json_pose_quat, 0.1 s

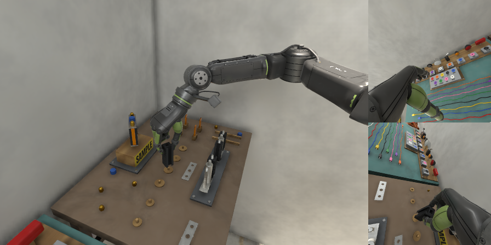R 507 -342 158, 0 0 -100, 74 67 0, 9, tips 15 29 124, 15 63 125, 7 45 63, -10 42 57, -22 41 51. L 512 320 382, 0 0 -100, -100 0 0, 96, tips 15 12 123, 21 -106 124, 4 -106 125, -13 -107 122, -28 -104 102. Base. Camera 401 137 547, 11 -85 -52, -99 -14 3
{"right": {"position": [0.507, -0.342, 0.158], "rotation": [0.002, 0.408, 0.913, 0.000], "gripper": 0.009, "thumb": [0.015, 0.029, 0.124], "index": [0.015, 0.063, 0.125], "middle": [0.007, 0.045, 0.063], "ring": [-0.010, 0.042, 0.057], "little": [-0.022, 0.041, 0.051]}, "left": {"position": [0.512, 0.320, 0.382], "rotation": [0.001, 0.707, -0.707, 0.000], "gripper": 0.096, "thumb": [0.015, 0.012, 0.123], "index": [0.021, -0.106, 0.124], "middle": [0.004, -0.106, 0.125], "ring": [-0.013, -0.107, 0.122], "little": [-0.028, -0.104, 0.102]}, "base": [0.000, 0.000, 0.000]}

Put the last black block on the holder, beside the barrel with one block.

{"right": {"position": [0.492, -0.340, 0.173], "rotation": [0.002, 0.486, 0.874, 0.000], "gripper": 0.000, "thumb": [0.017, 0.048, 0.117], "index": [0.018, 0.044, 0.118], "middle": [0.007, 0.044, 0.063], "ring": [-0.011, 0.042, 0.056], "little": [-0.021, 0.041, 0.052]}}
